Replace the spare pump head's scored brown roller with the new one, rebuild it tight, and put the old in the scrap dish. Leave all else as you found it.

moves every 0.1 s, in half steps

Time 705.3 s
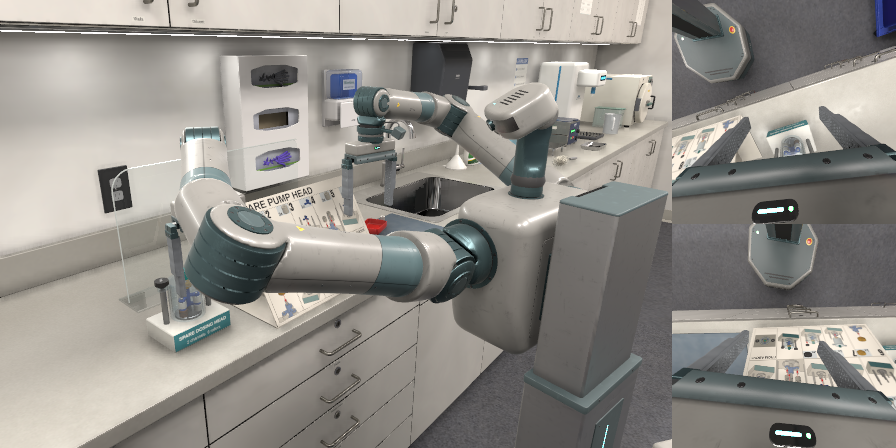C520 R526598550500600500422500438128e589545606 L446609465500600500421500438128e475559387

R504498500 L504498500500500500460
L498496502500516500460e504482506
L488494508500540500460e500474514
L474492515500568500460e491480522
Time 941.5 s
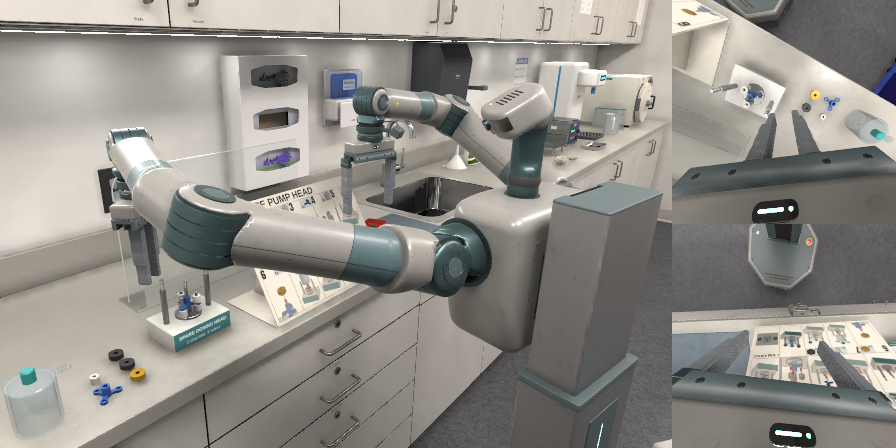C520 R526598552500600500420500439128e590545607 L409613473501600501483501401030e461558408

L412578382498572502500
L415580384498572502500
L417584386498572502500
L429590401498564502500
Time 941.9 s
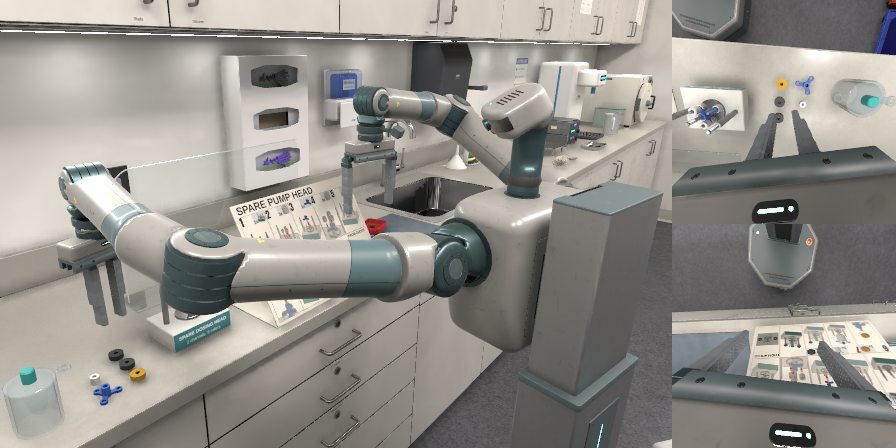C520 R526598553500600500420500439128e590546607 L395626455501600501447501415030e460571402

L446598424498546502500
L468596451498526502500
L485586475
L495562488
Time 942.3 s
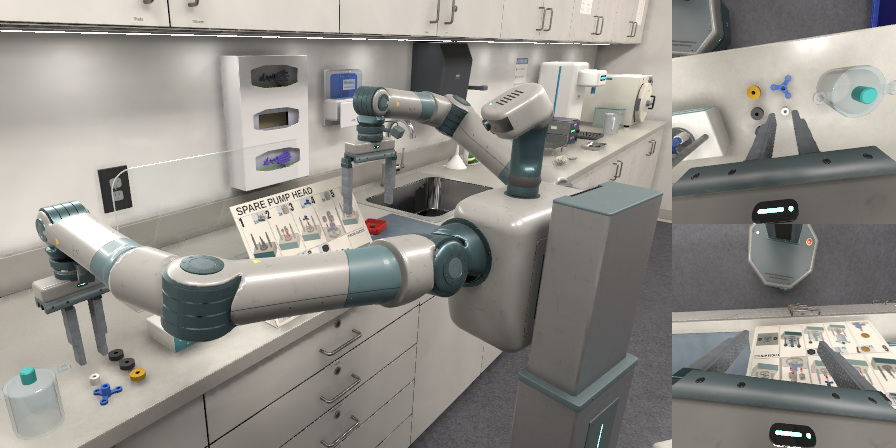C520 R526598553500600500420500439128e590546607 L389641448501600500434501425030e459580400

L500536496
L502514498
hold
hold
hold
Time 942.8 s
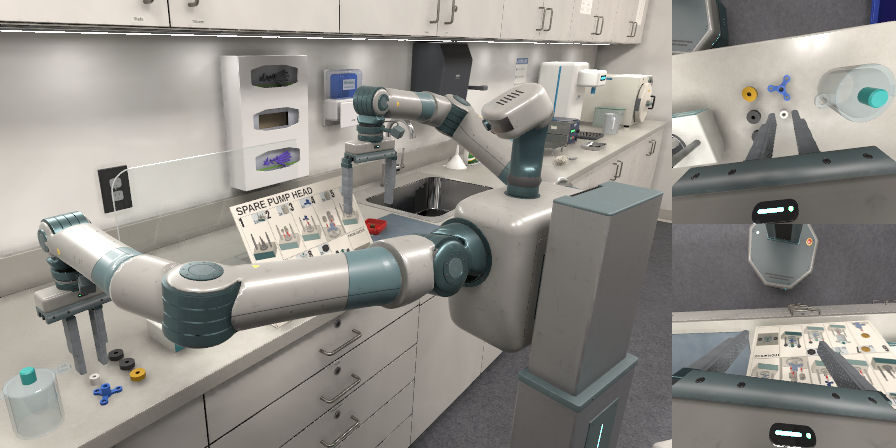C520 R526598553500600500420500439128e590546607 L389644448500600500434500425030e459583400

L506514498500502502500
L508530498
L508542498
L506540498
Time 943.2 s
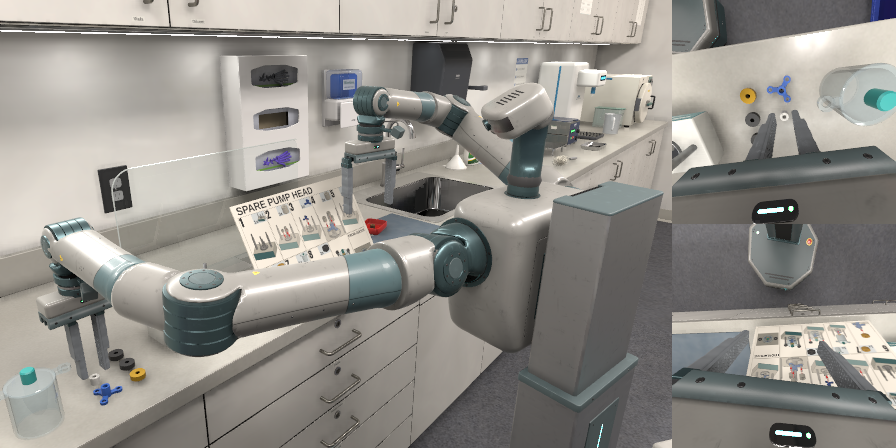C520 R526598553500600500420500439128e590546607 L389648448500600500433500425030e459586399

L504532498
L504520500
L504510500
L504502500500500500481
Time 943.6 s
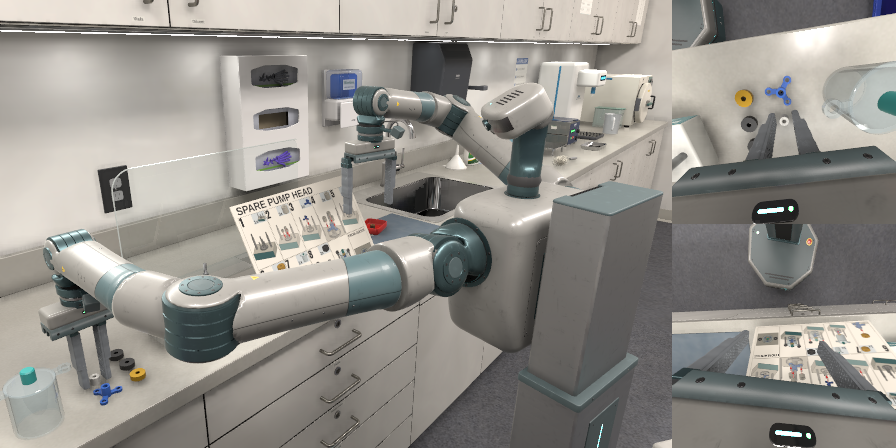C520 R526598553500600500420500439128e590546607 L389652448500600500433500425030e459588398

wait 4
L506498498500500500493
hold
hold
hold
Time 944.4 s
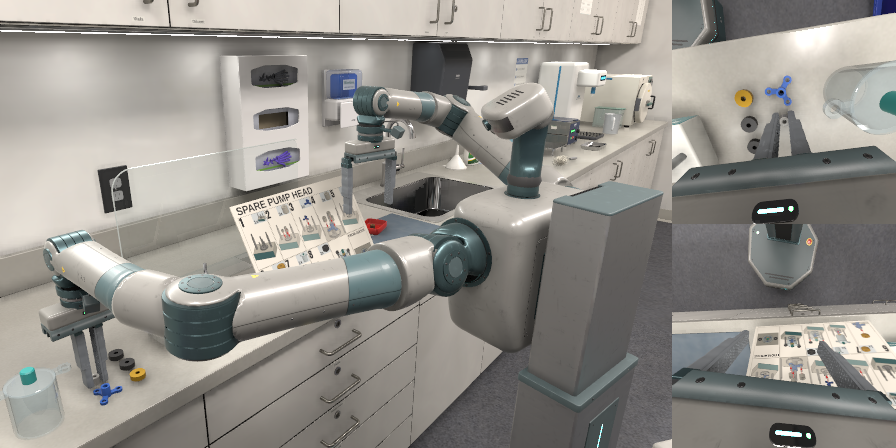C520 R526598553500600500420500439128e590546607 L389653448500600500433500425016e459587399

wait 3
L506468498
L506438498
L508406500e500466506
L512392505500502500500e497452512
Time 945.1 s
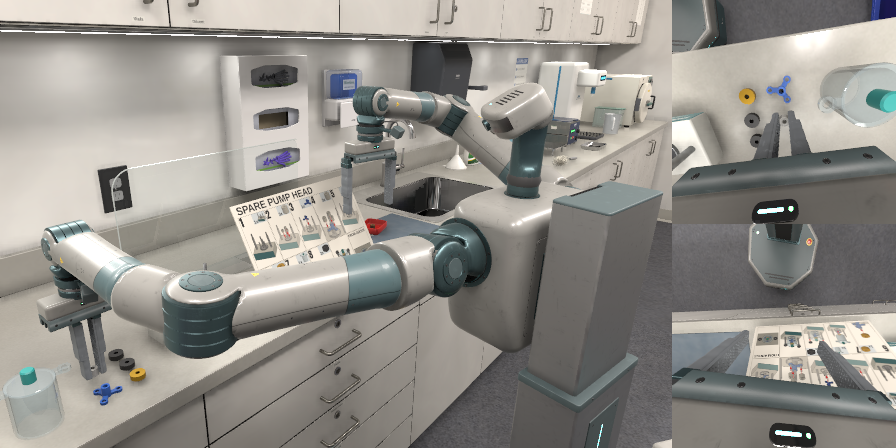C520 R526598553500600500420500439128e590546607 L389648448500600500433500425016e459585399

L525388523498516500500e499444514
L538390542498532500500e499432518
L557398569498552500500
L572402591500566500500
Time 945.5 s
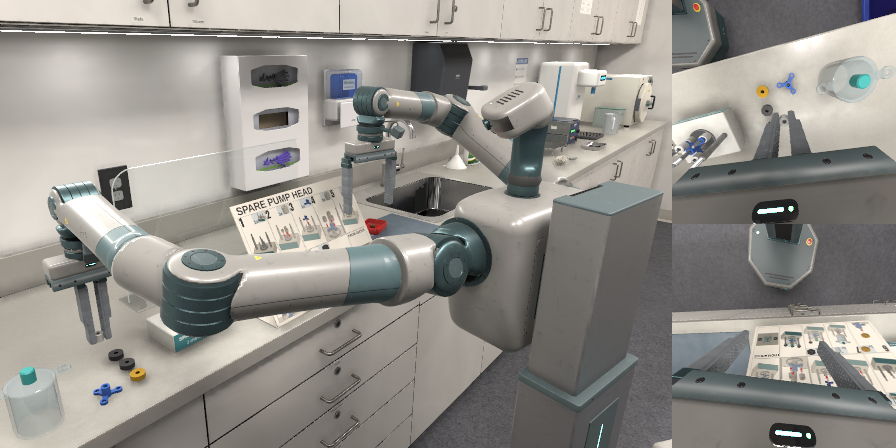C520 R526598553500600500420500439128e590545607 L393629453499600499424499435016e459577401

L583406602500576500500
L589410608502580498500
L591412612502580498500
L591414612502582498500
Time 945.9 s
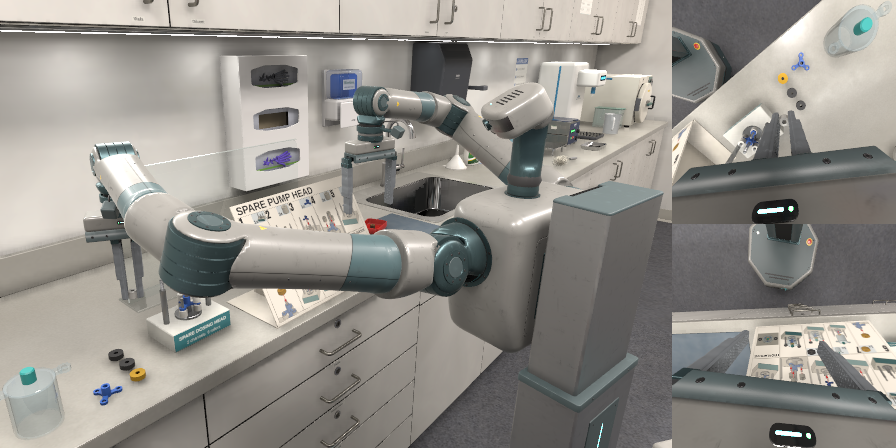C520 R526598553500600500420500439128e590545607 L404617467499600499406498466016e460564405

L589426612502582498500
L583446604502580498500
L564498579502560498500
L542552550
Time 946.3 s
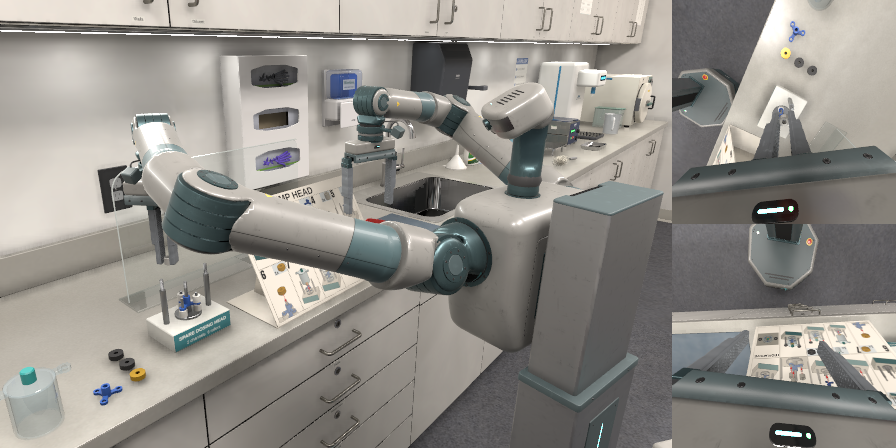C520 R526598553500600500420500439128e590545607 L418606486499600499401499513016e460553413

L521594523
L510608508
L504598502
L506578500
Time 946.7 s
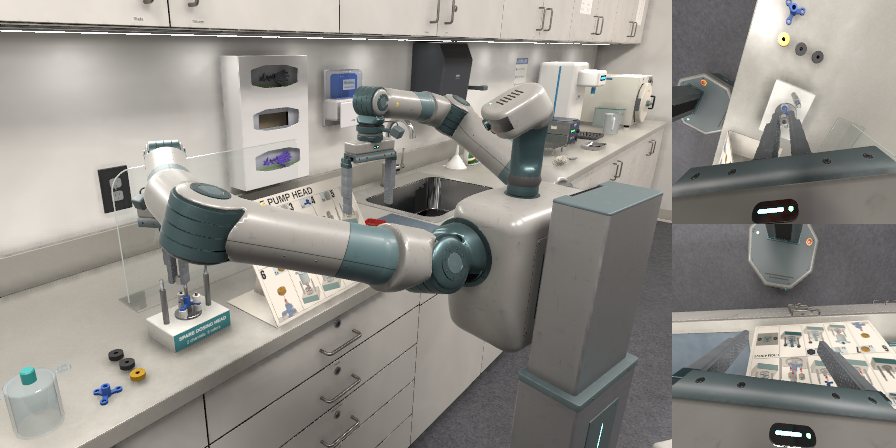C520 R526598552500600500420500439128e590545607 L421621488500600500402500519016e458559412

L504548500
hold
hold
hold
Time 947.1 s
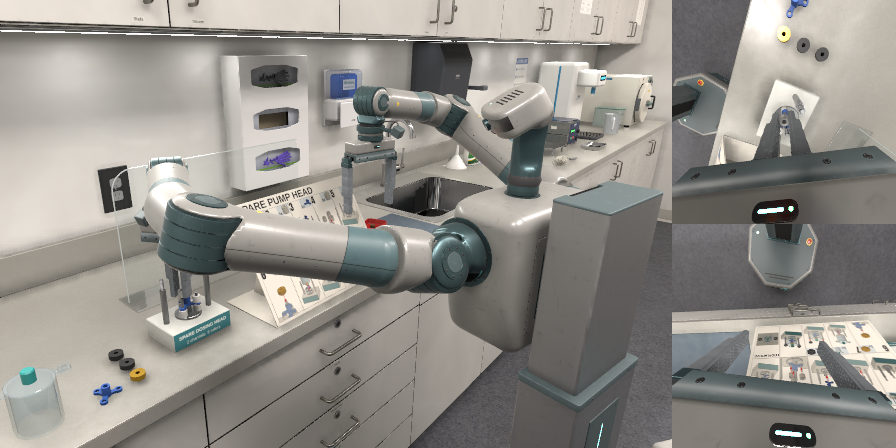C520 R526598553500600500420500439128e590545607 L421627489500600500402500519016e457562411

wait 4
L502496500
hold
hold
L502498500
hold
hold
L502498500
L502502500
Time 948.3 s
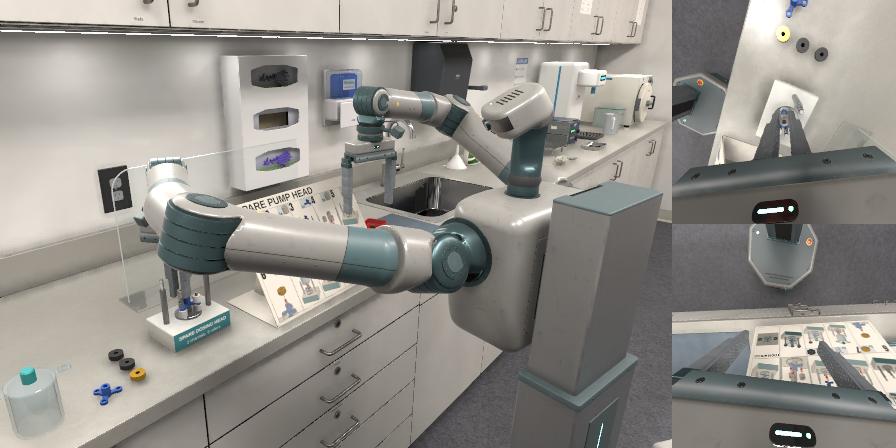C520 R526598553500600500420500439128e590545607 L420628489500600500402500519016e457562411

L502504500498500500500e494504508
L502508500
L502510500
L504512500
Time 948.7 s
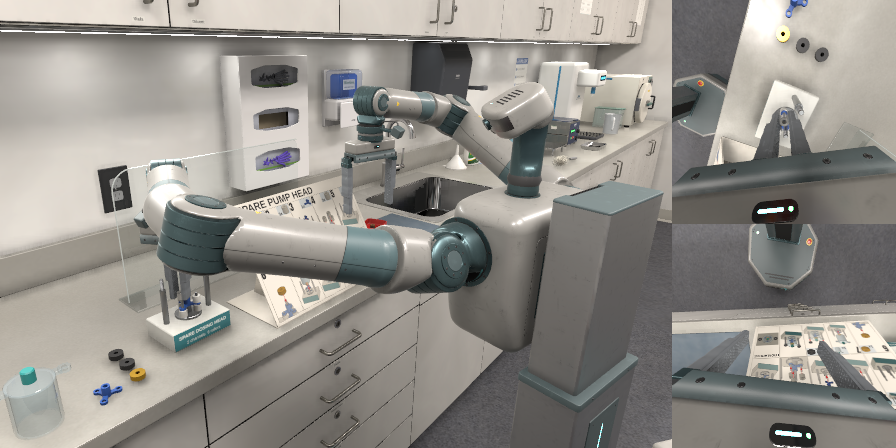C520 R526598553500600500420500439128e590545607 L420629489500600499402500519016e457562412

L504514500
L502498500
L502492500
hold
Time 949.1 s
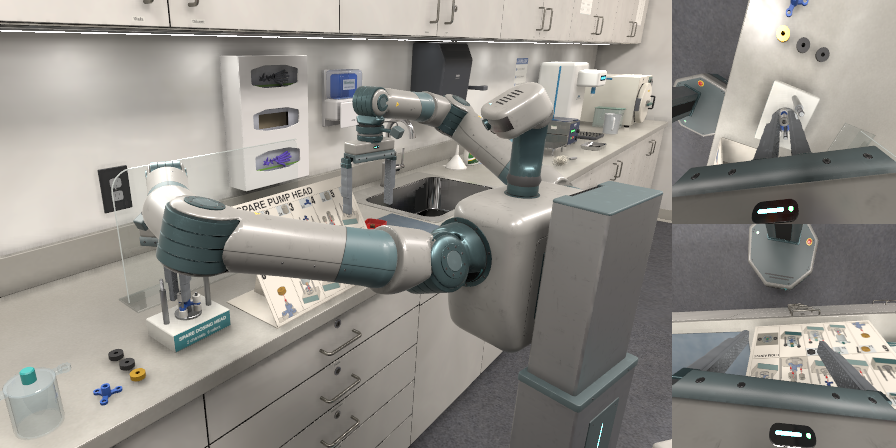C520 R526598553500600500420500439128e590545607 L420629488500600499402500519016e457563412

hold
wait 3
L504498500
L504500500
L504502500
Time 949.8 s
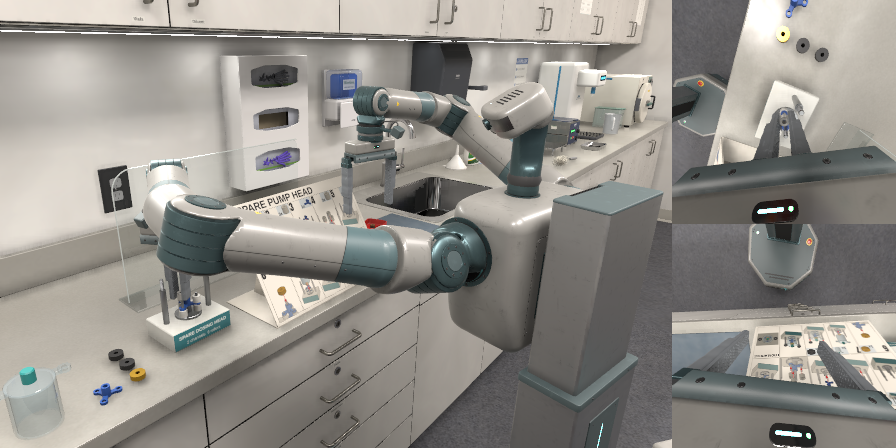C520 R526598553500600500420500439128e590545607 L420629489500600499402500519016e457562412

hold
L502504500
hold
L502502500
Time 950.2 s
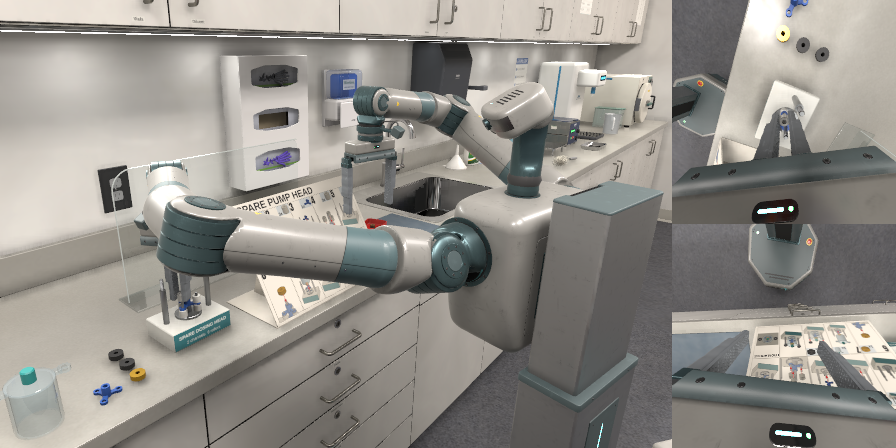C520 R526598553500600500420500439128e590545607 L420629489500600499402500519016e457563412

L504502500
L504502500
L504502500
L504502500
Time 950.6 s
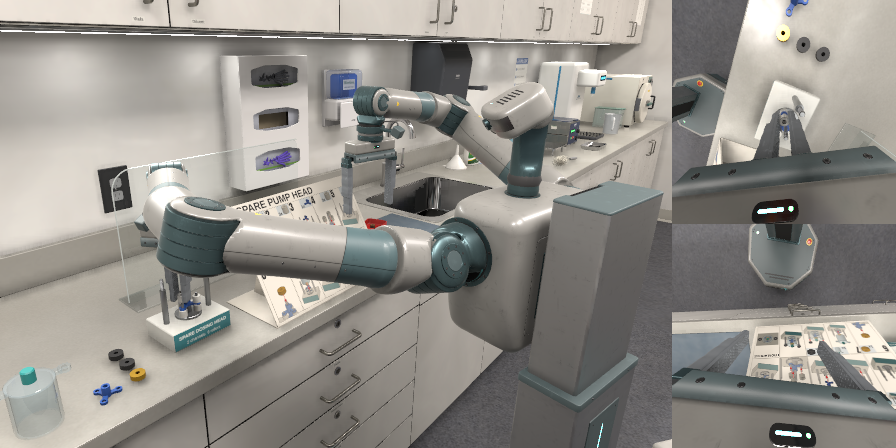C520 R526598553500600500420500439128e590545607 L420630489500600499402500519016e457563412

L504502500
L504502500
L502502500
L502502500
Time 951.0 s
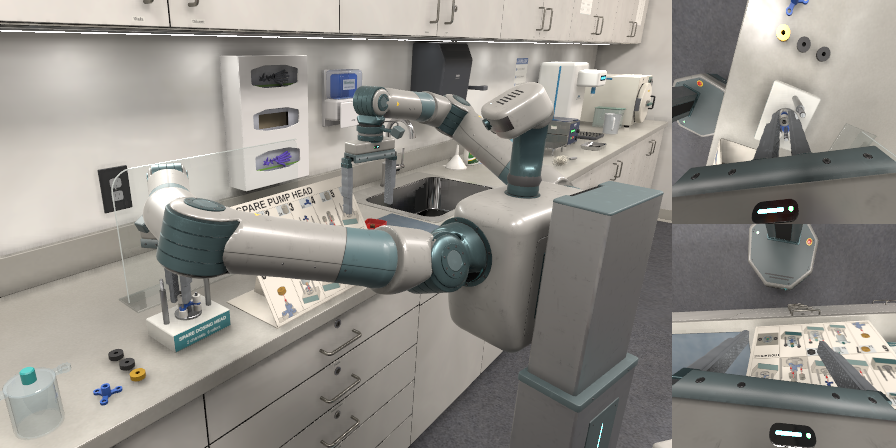C520 R526598553500600500420500439128e590545607 L420631489500600499402500519016e457563412

L502502500
L504502500
L504502500
L504502500
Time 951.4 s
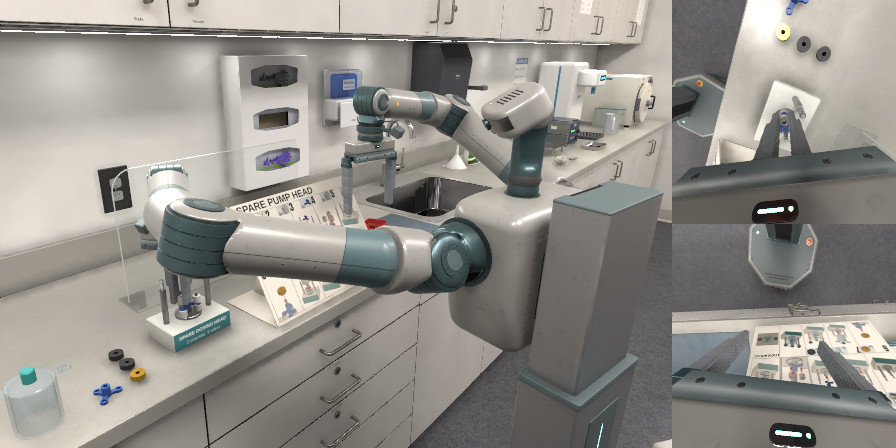C520 R526598553500600500420500439128e590545607 L420632489500600499402500519016e456563412

L502502500
L502502500
L502502500
L504502500
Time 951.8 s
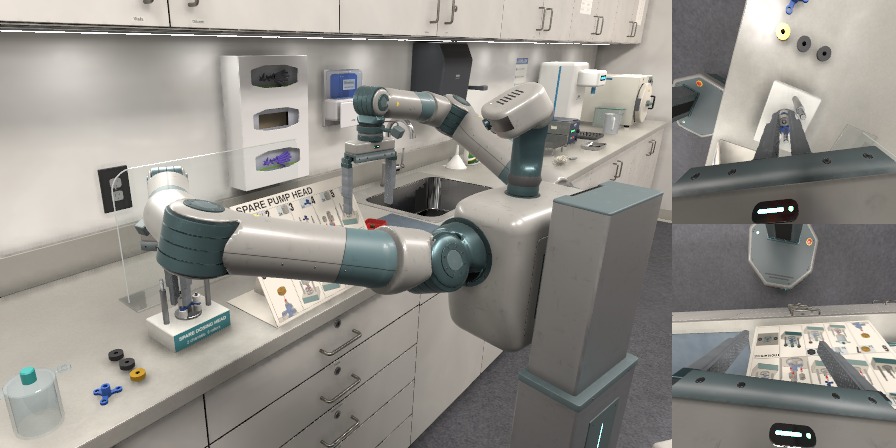C520 R526598553500600500420500439128e590545607 L420632489500600499402500519016e456564412

L504502500
L504502500
L504502500
L504502500
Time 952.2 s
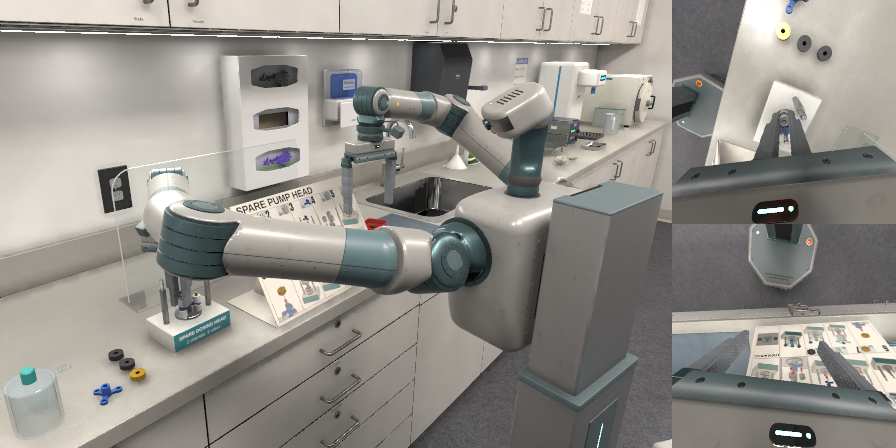C520 R526598553500600500420500439128e590545607 L420633489500600499402500519016e456564412

L502502500
L502502500
L502502500
hold
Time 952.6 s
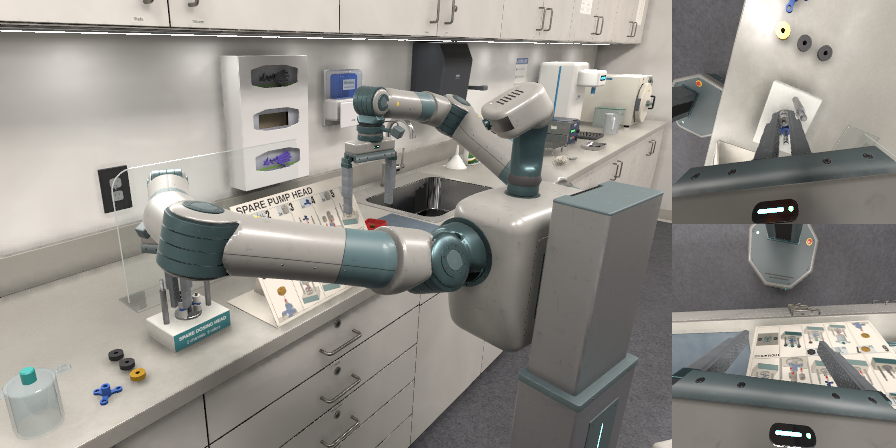C520 R526598553500600500420500439128e590545607 L420634489500600499402500519016e456564412

L504502500
hold
L504502500
L504502500
hold
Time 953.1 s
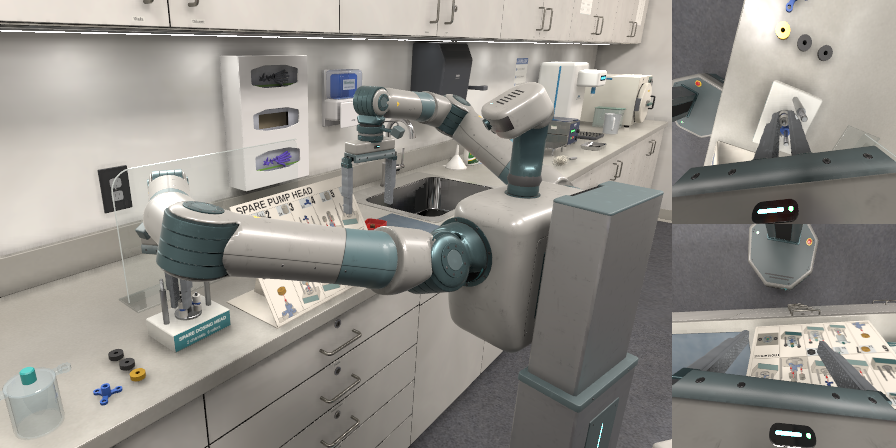C520 R526598553500600500420500439128e590545607 L420634489499600500402500519016e456564412

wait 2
L504500498
L502500498
L502500500
L502500502
hold
L504500502
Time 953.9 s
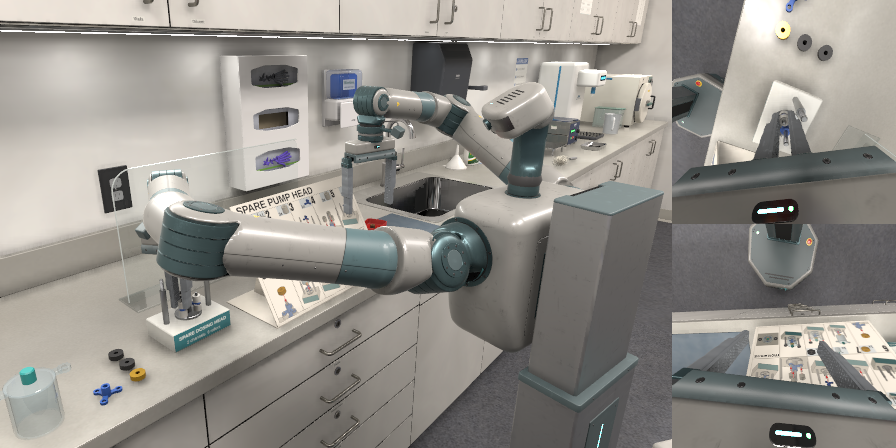C520 R526598553500600500420500439128e590545607 L420634489500600500402500519016e456564412

L506500502
hold
L506500500
hold
L506500498
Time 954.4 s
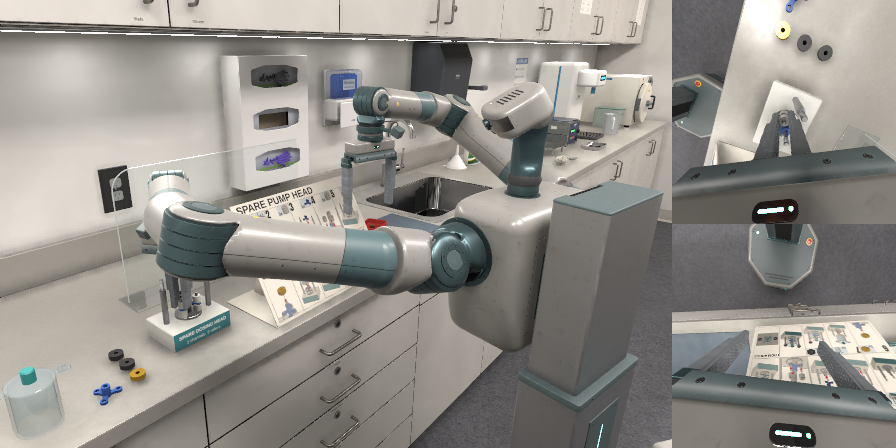C520 R526598553500600500420500439128e590545607 L420634489499600500402499519016e456564412

L508500498
L506500498
L504500496
L500500496
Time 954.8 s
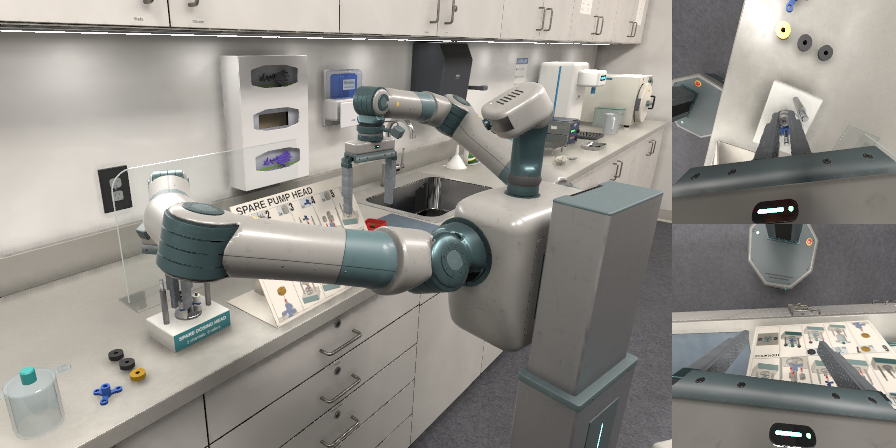C520 R526598553500600500420500439128e590545607 L420634488499600500402500519016e456565411

L500500498
L500502498
L500502500
L498502502
L498500502
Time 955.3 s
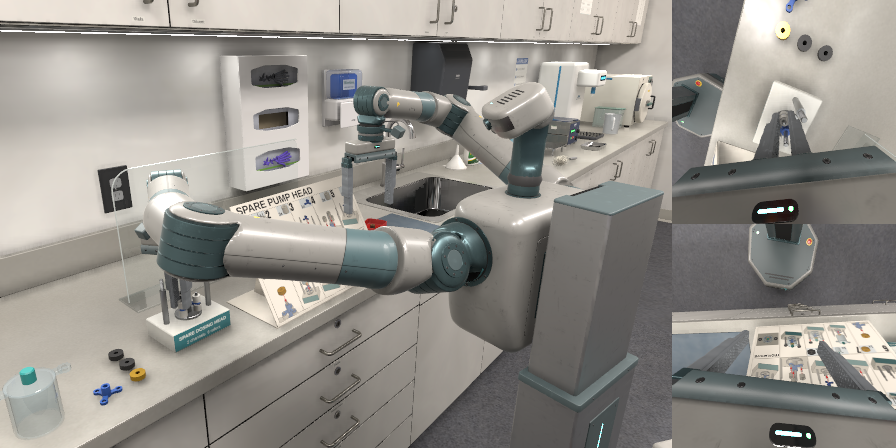C520 R526598553500600500420500439128e590545607 L420634488500600500402500519016e456565412

hold
L500500504
L500500506
hold
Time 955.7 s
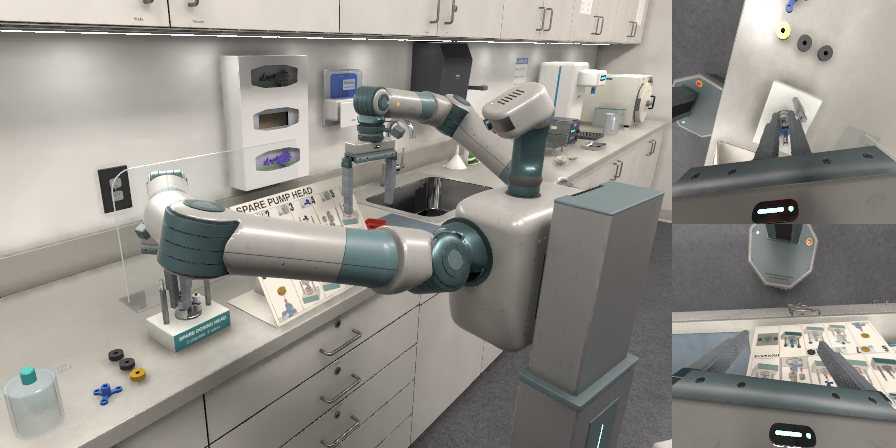C520 R526598552500600500420500439128e590545607 L420634488500600499402500519016e456564412

L500500506
L502500504
L502500502
L504500500
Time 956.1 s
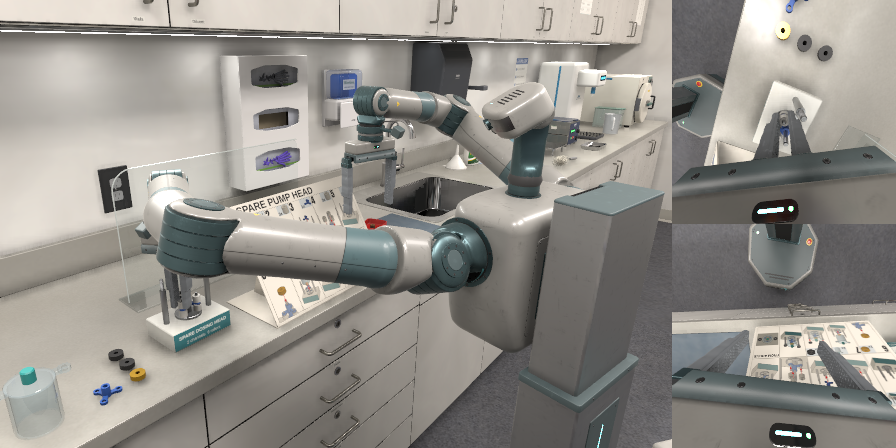C520 R526598552500600500420500439128e590545607 L420634489500600499402500519016e456563412

L504500498502502500500
L506500496
L506500494
hold
